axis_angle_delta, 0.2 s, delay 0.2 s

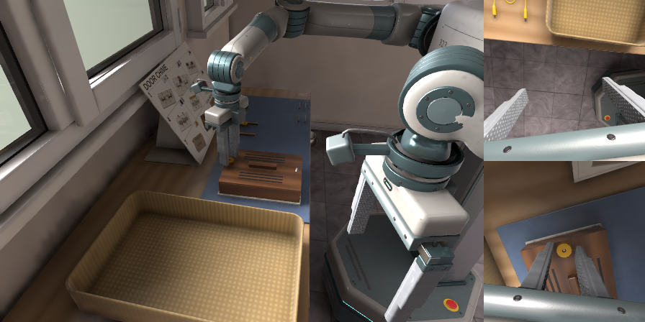R 699 24 837, 0 0 -100, -60 -80 0, 37. L 503 486 975, 0 0 -100, 0 -100 0, 128. Base. Camera 704 732 1351, -5 -80 -60, -100 6 0

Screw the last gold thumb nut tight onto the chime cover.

right position: -0.8 -3.6 2.2; rotation: 0.00 0.00 1.00 13.9; gripper: 3.4
left position: 0.0 0.0 0.0
base: 0.0 0.0 0.0
